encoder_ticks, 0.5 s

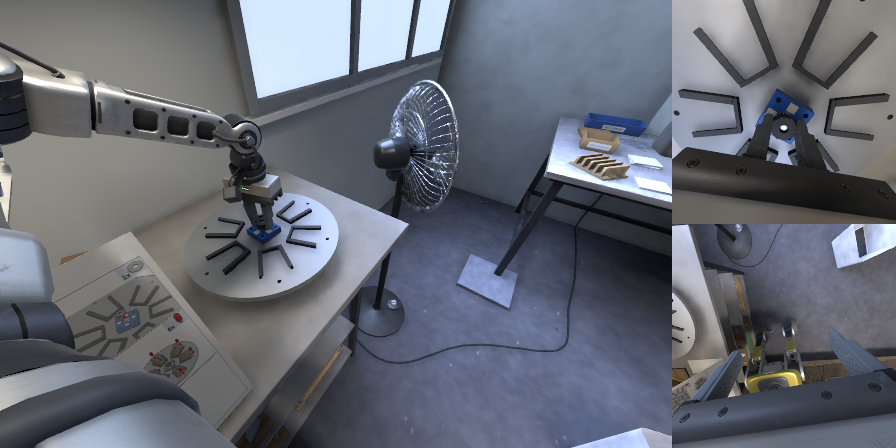R joints 149 32 -117 94 -42 97 -127, 376 -149 1286, 0 0 -100, 0 -100 0, 110. L joints -54 117 33 95 -75 66 -151, 431 407 971, 0 0 -100, -15 99 0, 29. Torso joints 470. Base. Head 28 41. Camera 115 40 1352, 67 36 -65, 47 -88 0
3744,2415,718,3114,1568,3156,598,110,1432,3378,2425,3125,1195,2795,333,29,470,0,0,2048,2368,2510

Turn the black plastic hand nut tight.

3744,2415,718,3114,1568,3156,598,110,1433,3377,2424,3125,1194,2795,332,40,470,0,0,2048,2367,2509
